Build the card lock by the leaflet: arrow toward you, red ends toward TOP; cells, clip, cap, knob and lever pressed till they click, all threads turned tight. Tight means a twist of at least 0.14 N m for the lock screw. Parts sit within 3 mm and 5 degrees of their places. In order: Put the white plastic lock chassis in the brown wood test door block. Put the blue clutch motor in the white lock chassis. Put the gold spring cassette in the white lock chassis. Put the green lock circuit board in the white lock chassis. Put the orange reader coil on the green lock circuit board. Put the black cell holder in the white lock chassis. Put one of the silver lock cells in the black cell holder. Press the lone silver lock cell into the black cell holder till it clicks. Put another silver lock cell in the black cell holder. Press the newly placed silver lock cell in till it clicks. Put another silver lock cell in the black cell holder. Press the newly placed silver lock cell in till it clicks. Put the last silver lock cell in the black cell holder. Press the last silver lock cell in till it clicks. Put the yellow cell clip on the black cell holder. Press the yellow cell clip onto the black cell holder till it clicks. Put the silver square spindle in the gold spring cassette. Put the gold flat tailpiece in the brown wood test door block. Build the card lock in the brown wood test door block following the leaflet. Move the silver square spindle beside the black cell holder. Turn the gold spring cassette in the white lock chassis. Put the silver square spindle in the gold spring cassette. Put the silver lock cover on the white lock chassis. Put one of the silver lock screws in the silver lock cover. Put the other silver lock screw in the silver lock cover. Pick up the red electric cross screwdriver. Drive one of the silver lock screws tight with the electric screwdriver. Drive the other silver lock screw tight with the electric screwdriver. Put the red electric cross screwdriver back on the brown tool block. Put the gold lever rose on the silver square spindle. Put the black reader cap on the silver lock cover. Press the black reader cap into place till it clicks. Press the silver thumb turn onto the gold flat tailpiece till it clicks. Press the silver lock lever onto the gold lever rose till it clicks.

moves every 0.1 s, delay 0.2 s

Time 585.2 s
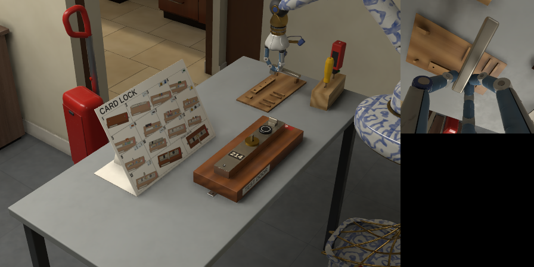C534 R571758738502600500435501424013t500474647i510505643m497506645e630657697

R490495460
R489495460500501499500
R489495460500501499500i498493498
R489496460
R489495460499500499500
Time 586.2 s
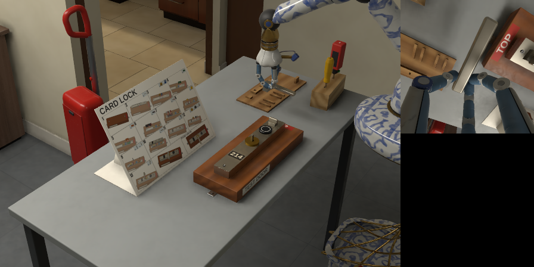C534 R560753696506600500434504425014t500474647i511505644m498506645e627655678

R489496460
R489495459
R490495460499501499500
R490495460
R489495460
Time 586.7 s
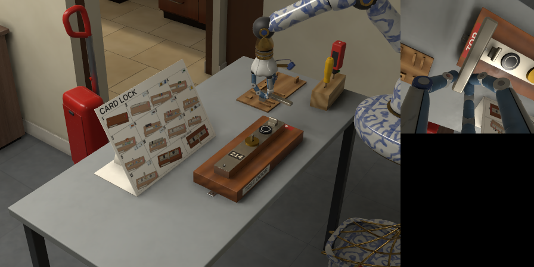C534 R554751676508600501434506425014t500474647i511505644m498506645e624658670

R489495460500500499500
R489495460
R489496460500501499500
R489496461
R489498460500501499500
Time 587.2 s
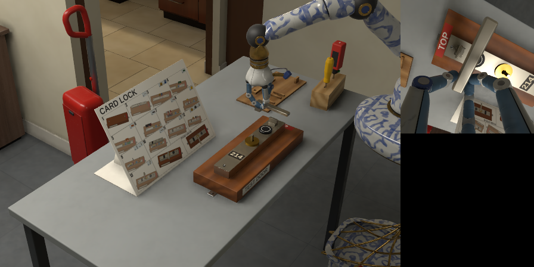C534 R548749655510599500433507426014t500474647i511505644m498506645e619664661

R489500460
R490503462499500499500
R492509470
R495513481
R498510491
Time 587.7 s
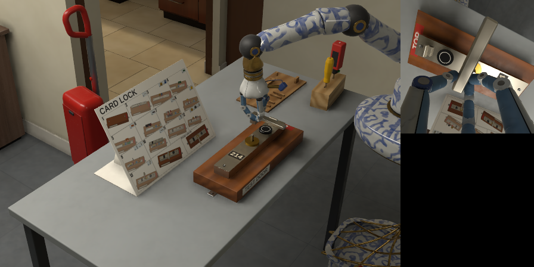C534 R542749635513599500433509427014t500474647i511505644m498506645e613675653

R500503497500500500500
hold
hold
R499502500499500500500
R499503500499501499500
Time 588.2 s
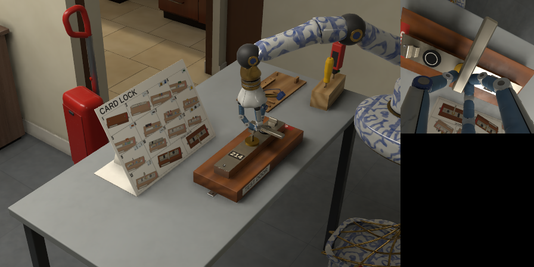C534 R542753631513599500433509427014t500474647i511505644m498506645e612677651

R499504500499501498500
R500505500
R500505500499500499500
R500505500
R500506501
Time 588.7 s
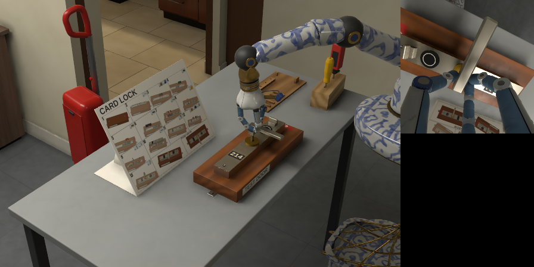C534 R541755631514599499432509427014t500474647i511505644m498506645e610680652

R501506501
R501503500
R500500500
hold
hold
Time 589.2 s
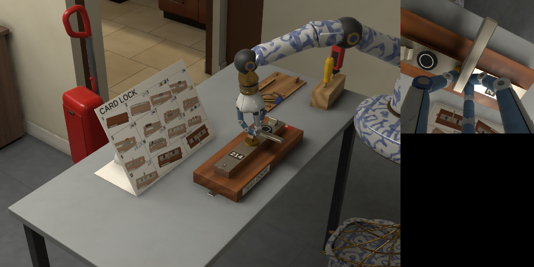C534 R541758631515599498432509427014t500474647i511505644m498506645e610680652

R500503500t500525488i495490495m507482491
R500506500t500531482i486486488m515478483
R500507500t500532481i485485488m516477482
R501506500t500529484
R501504500
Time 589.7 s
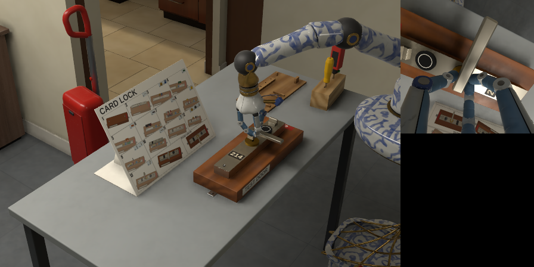C534 R541759631515599498432509427013t500475646i510505643m498506645e610681652

hold
Rm514476482
hold
hold
R500499500500501500500i486486489m513476483
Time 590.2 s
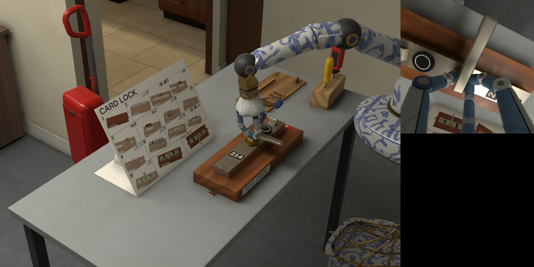C534 R541761631515599498432509427012t500475646i510505643m499506645e609681652

R500500500501502500500
R500503500501502500500
R500506500t500529484i487487489m512475483
R501507501
R500508501
Ri487487490m510475485
